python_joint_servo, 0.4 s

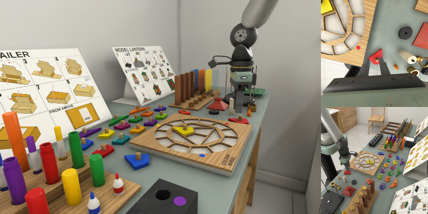R joints 48 30 24 127 -26 28 -23, 397 -181 839, 0 0 -100, 34 -94 0, 28. Torso joints 504. Base. Camera 284 486 1040, 50 -81 -29, -86 -52 -3
arm.servo_j([0.835, 0.530, 0.420, 2.208, -0.453, 0.487, -0.403])
arm.gripper.move(0.028)
torso.move(0.504)
base.move(0.000, 0.000, 0.000)

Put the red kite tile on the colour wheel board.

arm.servo_j([0.852, 0.546, 0.396, 2.219, -0.484, 0.454, -0.428])
